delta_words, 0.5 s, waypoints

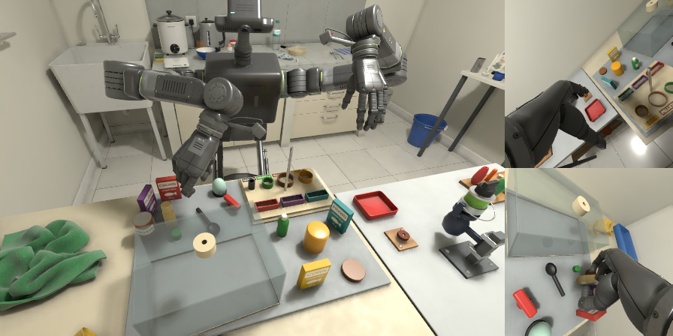R -125 412 421, -20 97 11, -41 2 -91, 20, tips 17 22 106, 17 70 108, 6 44 75, -10 40 66, -21 39 60. L 278 295 590, 0 100 0, -9 0 100, 96, tips 15 12 123, 21 -106 124, 4 -106 125, -13 -107 122, -28 -104 102. Base. Camera 550, 2 64 77, 100 -2 0

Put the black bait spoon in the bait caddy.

R right 10 down 86 near 2 tipaway 2 cw 18 tipleft 8 close 8t501506498i501492498m500500500r500500501l500500498 L near 1
